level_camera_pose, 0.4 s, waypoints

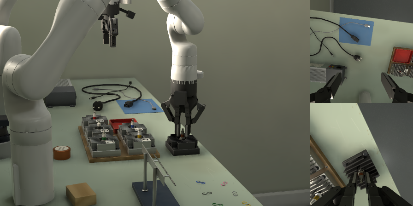R 87 441 1444, 0 100 0, 97 0 -25, 18. L -163 251 1877, 0 100 0, 35 0 -94, 85. Camera 511, 0 25 97, 100 -1 0
R522610611500600500597500475018 L459563719500600500535500406085

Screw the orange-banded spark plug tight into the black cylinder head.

R522610611500600500597500526018
